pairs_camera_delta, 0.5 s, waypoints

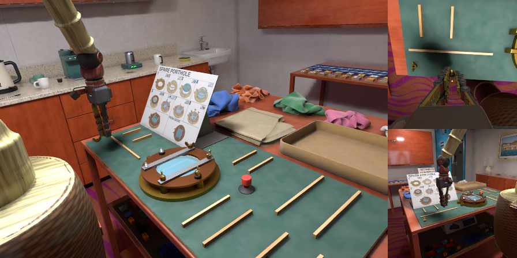R -336 9 1011, 7 91 41, 68 26 -68, 13. Base. Camera 487, -8 -91 -40

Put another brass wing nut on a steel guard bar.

position x=+132 y=+33 z=-157 rotation rx=-2.3 ry=-18.1 rz=-8.5 grip=-13 | base forward=+0 left=+0 turn_left=+0.0
